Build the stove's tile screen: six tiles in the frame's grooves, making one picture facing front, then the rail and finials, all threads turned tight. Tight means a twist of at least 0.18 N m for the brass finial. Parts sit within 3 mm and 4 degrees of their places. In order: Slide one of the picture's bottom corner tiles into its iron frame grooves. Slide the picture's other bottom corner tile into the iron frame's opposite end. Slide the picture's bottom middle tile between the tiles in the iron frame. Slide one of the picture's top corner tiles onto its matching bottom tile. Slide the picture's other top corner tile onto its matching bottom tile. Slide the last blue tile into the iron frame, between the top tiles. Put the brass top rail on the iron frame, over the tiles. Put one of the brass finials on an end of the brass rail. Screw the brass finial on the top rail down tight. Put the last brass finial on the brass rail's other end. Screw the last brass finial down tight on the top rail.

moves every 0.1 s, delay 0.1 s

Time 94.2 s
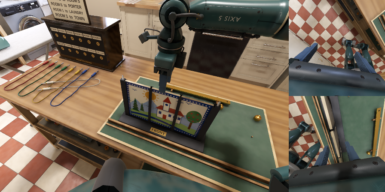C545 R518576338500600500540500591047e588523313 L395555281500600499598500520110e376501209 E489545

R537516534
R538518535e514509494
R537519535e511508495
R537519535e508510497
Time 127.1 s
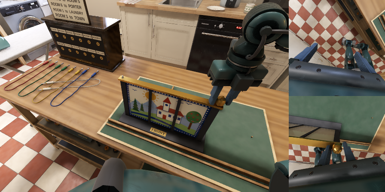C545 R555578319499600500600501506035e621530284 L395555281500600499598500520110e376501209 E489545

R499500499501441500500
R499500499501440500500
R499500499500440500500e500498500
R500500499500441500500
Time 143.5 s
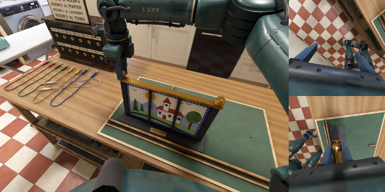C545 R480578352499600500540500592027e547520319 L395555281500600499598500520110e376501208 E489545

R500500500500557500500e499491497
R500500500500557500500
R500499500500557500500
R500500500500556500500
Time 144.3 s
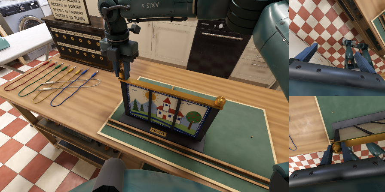C545 R480578352499600500587501451027e547514317 L395555281500600499598500520110e376501208 E489545

R501500500500557499500
R501500500500553500500
R501500500500534500500
hold
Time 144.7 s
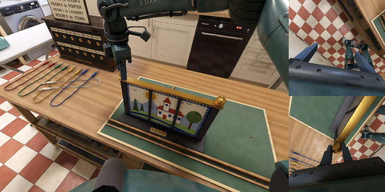C545 R480578352499600501534501406027e545509315 L395555281500600499598500520110e376501208 E489545

hold
R501500500500500500500
hold
R501500500500499500510
R501500500500491500508
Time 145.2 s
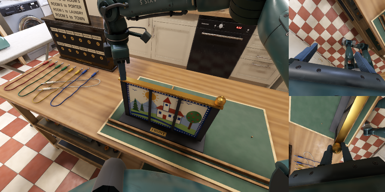C545 R480578352499600501523501403027e544509315 L395555281500600499598500520110e376501208 E489545

R500499500500480500500
R500499500500464500500
R500500500500450500500
R500500500500444500500
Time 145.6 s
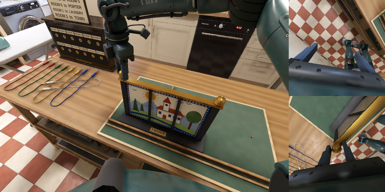C545 R480577352499600501550501414035e545510316 L395555281500600499598500520110e376501208 E489545

R499500500500442500500
R499500500500442500500
R500501500500442500500e500506503
R500500500501442500500
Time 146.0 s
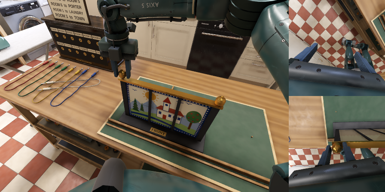C545 R480578352499600500599501490035e547514318 L395555281500600499598500520110e376501208 E489545

R500500500501441500500
R500500500500441500500
R500500500500442500500
R500500500500442500500
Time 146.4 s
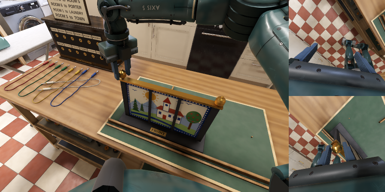C545 R480578352499600500573501568035e547517319 L395555281500600499598500520110e376501208 E489545

R499500500500442500500
R499500500500442500500
R500500499500442500500
R500500500500441500500e501502500
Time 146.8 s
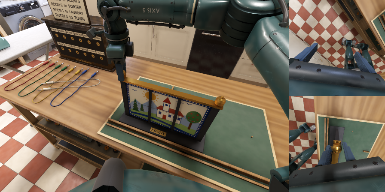C545 R480578352499600500497500600035e548521320 L395555281500600499598500520110e376501208 E489545

R500500500500442500500
R500499500500442500500
R500500499500442500500
R500500500500442500500
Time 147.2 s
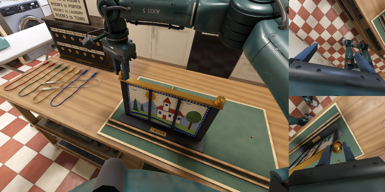C545 R480577352499600500422499563035e548522320 L395555281500600499598500520110e376501209 E489545

R500500500500442500500
R501501500500442500500
R500500500500446500500
R500500500500466500500
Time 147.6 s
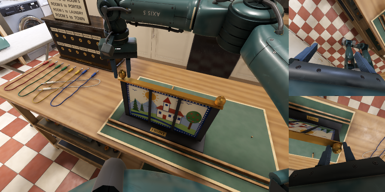C545 R480578352499600500401499483035e548525321 L395555281500600499598500520110e376501208 E489545

R500500500500487500500
hold
R500500500500500500500
R500500500500501500466
R500500500500509500500
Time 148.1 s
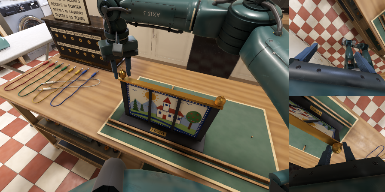C545 R480578352499600500407499463035e548526321 L395555281500600499598500520110e376501208 E489545

R500500500500520500500
R500500500500536500500e500494499
R500500500500550500500
R500500500500556500500
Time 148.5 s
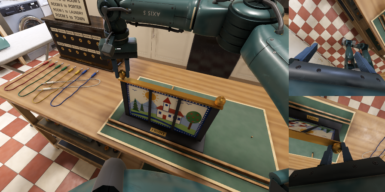C545 R480578352499600500400499502026e548525321 L395555281500600499598500520110e376501208 E489545

R500500500500558500500
R500500500500558500500
R500500500500558500500
R500500500500558500500
